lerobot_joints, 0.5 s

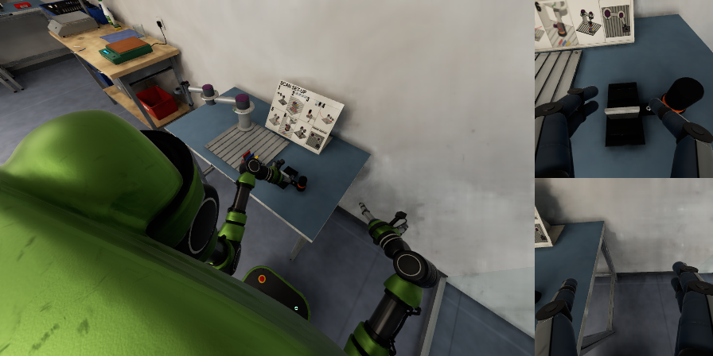R joints 0 -12 131 43 -70 72, 540 -149 1002, 82 0 -57, 0 -100 0, 126, tips 0 -75 146, 12 74 147, -12 74 147. L joints 24 -4 106 55 -85 37, 576 287 892, 81 -5 -59, -16 -98 -14, 70, tips 0 44 146, 12 -43 147, -12 -43 147. Torso joints 634. Base. Camera 89 43 1628, 45 33 -83, 59 -80 0
{"right_j1.pos": -0.2, "right_j2.pos": -12.4, "right_j3.pos": 130.7, "right_j4.pos": 43.1, "right_j5.pos": -69.8, "right_j6.pos": 72.1, "right_grip.pos": 100, "right_thumb_x.pos": 0.0, "right_thumb_y.pos": -74.9, "right_thumb_z.pos": 145.6, "right_index_x.pos": 11.5, "right_index_y.pos": 73.7, "right_index_z.pos": 146.7, "right_middle_x.pos": -11.5, "right_middle_y.pos": 73.7, "right_middle_z.pos": 146.7, "left_j1.pos": 24.2, "left_j2.pos": -3.6, "left_j3.pos": 105.6, "left_j4.pos": 55.3, "left_j5.pos": -85.4, "left_j6.pos": 36.6, "left_grip.pos": 55, "left_thumb_x.pos": 0.0, "left_thumb_y.pos": 44.0, "left_thumb_z.pos": 145.8, "left_index_x.pos": 11.5, "left_index_y.pos": -42.9, "left_index_z.pos": 146.7, "left_middle_x.pos": -11.5, "left_middle_y.pos": -42.9, "left_middle_z.pos": 146.9, "t1.pos": 634.4, "forward.pos": 0.0, "left.pos": 0.0, "turn_left.pos": 0.0}

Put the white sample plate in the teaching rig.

{"right_j1.pos": -0.2, "right_j2.pos": -12.4, "right_j3.pos": 130.7, "right_j4.pos": 43.1, "right_j5.pos": -69.8, "right_j6.pos": 72.1, "right_grip.pos": 100, "right_thumb_x.pos": 0.0, "right_thumb_y.pos": -74.8, "right_thumb_z.pos": 145.6, "right_index_x.pos": 11.5, "right_index_y.pos": 73.6, "right_index_z.pos": 146.8, "right_middle_x.pos": -11.5, "right_middle_y.pos": 73.6, "right_middle_z.pos": 146.8, "left_j1.pos": 24.2, "left_j2.pos": -3.7, "left_j3.pos": 100.9, "left_j4.pos": 56.2, "left_j5.pos": -82.6, "left_j6.pos": 32.5, "left_grip.pos": 46, "left_thumb_x.pos": 0.0, "left_thumb_y.pos": 36.0, "left_thumb_z.pos": 145.8, "left_index_x.pos": 11.5, "left_index_y.pos": -34.9, "left_index_z.pos": 146.7, "left_middle_x.pos": -11.5, "left_middle_y.pos": -34.9, "left_middle_z.pos": 146.9, "t1.pos": 634.4, "forward.pos": 0.0, "left.pos": 0.0, "turn_left.pos": 0.0}
